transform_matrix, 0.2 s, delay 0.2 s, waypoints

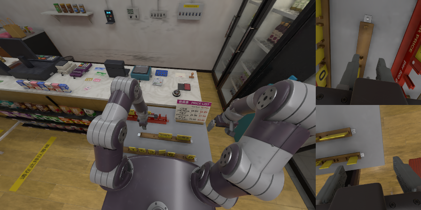R 344 -320 325, 1 0 -100, 0 -100 0, 94. L 402 154 162, 1 0 -100, 100 -1 1, 36. Base. Camera 19 8 915, 63 7 -78, 11 -99 0
right matrix: 1.000 0.001 0.007 0.344 0.001 -1.000 0.000 -0.320 0.007 0.000 -1.000 0.325; gripper: 0.094
left matrix: 0.013 1.000 0.010 0.402 1.000 -0.013 0.002 0.154 0.002 0.010 -1.000 0.162; gripper: 0.036
base: 0.000 0.000 0.000

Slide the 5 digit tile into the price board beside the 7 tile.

right matrix: 1.000 0.000 -0.001 0.344 0.000 -1.000 0.000 -0.320 -0.001 0.000 -1.000 0.325
left matrix: 0.028 1.000 0.004 0.261 1.000 -0.028 0.002 0.150 0.002 0.004 -1.000 0.139
